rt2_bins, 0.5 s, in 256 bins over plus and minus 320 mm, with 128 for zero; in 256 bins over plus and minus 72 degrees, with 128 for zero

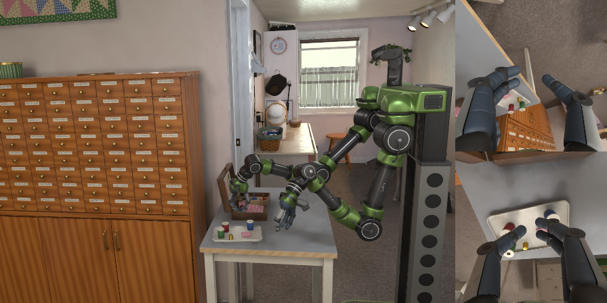R 714 49 908, 0 0 -100, -100 -1 0, 14, tips 0 -16 146, 12 15 147, -12 15 147. L 507 325 951, 26 0 -97, 49 86 13, 35, tips 0 27 145, 12 -25 146, -12 -25 147. Base. Camera 466 1727 1595, 17 -96 -23, -99 -16 -4

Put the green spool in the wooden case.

0 128 128 128 128 128 128 226 128 128 128 128 128 128 128 128 128 128 128 128 128 128 128 184 128 128 128 128 128 128 128 128 128 130 136 128
